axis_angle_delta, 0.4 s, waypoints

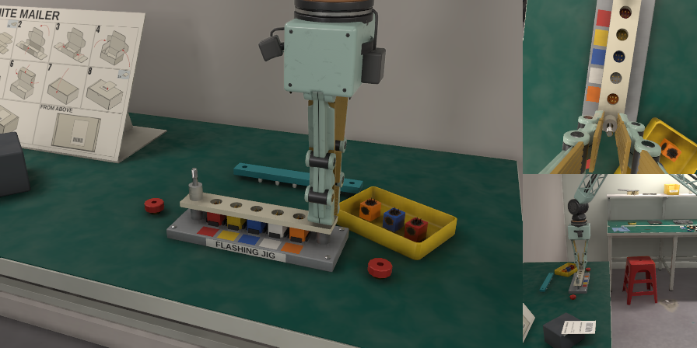R 737 -496 76, 0 0 -100, 100 0 0, 19. Camera 109 -652 416, 84 33 -42, 36 -93 -1

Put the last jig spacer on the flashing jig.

gripper: 4.4
